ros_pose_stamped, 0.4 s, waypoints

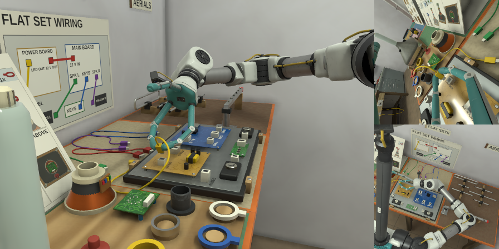R 569 130 823, -2 87 -49, 5 -48 -87, 91, tips 0 -134 180, 11 6 202, -10 3 201. Base. Camera 321 669 1042, 32 -90 -29, -94 -33 1
pose: {position: {x: 0.5689, y: 0.1303, z: 0.8231}, orientation: {x: -0.861, y: -0.026, z: -0.005, w: 0.507}}
gripper: {position: 0.0915}
thumb: {thumb_x: 0.0000, thumb_y: -0.1342, thumb_z: 0.1798}
index: {index_x: 0.0105, index_y: 0.0056, index_z: 0.2019}
middle: {middle_x: -0.0099, middle_y: 0.0027, middle_z: 0.2012}
base: {forward: 0.0000, left: 0.0000, turn_left: 0.000}

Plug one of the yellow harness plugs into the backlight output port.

pose: {position: {x: 0.5676, y: 0.1298, z: 0.8097}, orientation: {x: -0.857, y: -0.075, z: -0.042, w: 0.507}}
gripper: {position: 0.0763}
thumb: {thumb_x: 0.0000, thumb_y: -0.1341, thumb_z: 0.1800}
index: {index_x: -0.0061, index_y: 0.0032, index_z: 0.1963}
middle: {middle_x: 0.0067, middle_y: -0.0002, middle_z: 0.1960}
base: {forward: 0.0000, left: 0.0001, turn_left: 0.000}
